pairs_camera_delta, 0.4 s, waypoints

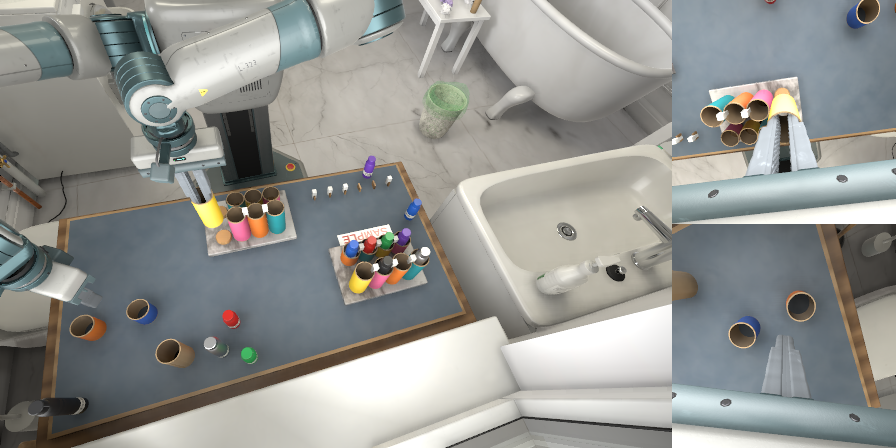R -474 147 624, -10 46 88, -96 -27 3, 0. L -264 -49 640, -10 47 87, -96 20 -22, 12. Base. Camera 778, 11 -47 -88

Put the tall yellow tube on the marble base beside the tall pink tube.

R: position x=-33 y=+43 z=-1 rotation rx=-0.5 ry=-0.2 rz=+0.1 | L: position x=-12 y=+29 z=+66 rotation rx=+0.4 ry=-0.2 rz=+0.0 grip=+5 | base forward=+0 left=+0 turn_left=+0.0
